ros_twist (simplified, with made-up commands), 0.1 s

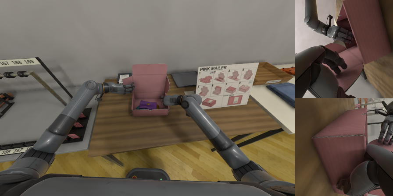R 587 -116 814, 68 10 -72, -9 99 6, 3, tips 16 37 123, 24 56 124, 6 57 124, -14 58 121. L 623 157 923, 86 -37 -35, 40 92 1, 61, tips 17 -8 123, 27 -86 125, 6 -86 125, -16 -86 121. Base. Head 2 49. Camera 126 4 1381, 65 2 -76, 3 -100 0

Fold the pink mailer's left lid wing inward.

right_twist: {linear: {x: 0.000, y: 0.000, z: 0.000}, angular: {x: 0.00, y: 0.00, z: 0.00}}
right_gripper: {position: 0.000}
right_thumb: {thumb_x: 0.000, thumb_y: 0.000, thumb_z: 0.000}
right_index: {index_x: 0.000, index_y: 0.000, index_z: 0.000}
right_middle: {middle_x: 0.000, middle_y: 0.000, middle_z: 0.000}
right_ring: {ring_x: 0.000, ring_y: 0.000, ring_z: 0.000}
left_twist: {linear: {x: -0.032, y: -0.026, z: -0.002}, angular: {x: 0.00, y: 0.01, z: 0.64}}
left_gripper: {position: 0.062}
left_thumb: {thumb_x: 0.000, thumb_y: 0.000, thumb_z: 0.000}
left_index: {index_x: 0.000, index_y: 0.000, index_z: 0.000}
left_middle: {middle_x: 0.000, middle_y: 0.000, middle_z: 0.000}
left_ring: {ring_x: 0.000, ring_y: 0.000, ring_z: 0.000}
cmd_vel: {linear: {x: 0.000, y: 0.000}, angular: {z: 0.00}}
head: {pan: 0.00, tilt: 0.00}
